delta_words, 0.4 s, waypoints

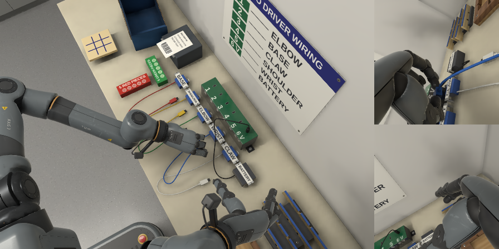R 83 623 110, 1 68 74, 95 23 -22, 96, tips 17 -13 122, 29 106 124, 6 107 125, -18 107 121. L -13 873 296, 51 83 22, -80 37 48, 1, tips 16 -34 107, 25 -58 109, 6 -44 64, -13 -42 57. Camera 949, -6 92 39, 100 6 0

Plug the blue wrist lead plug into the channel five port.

R right 0 L right 20 up 70 away 20 tipnear 21 ccw 16 tipleft 5 open 1t503488495i499511494m500499499r500500500
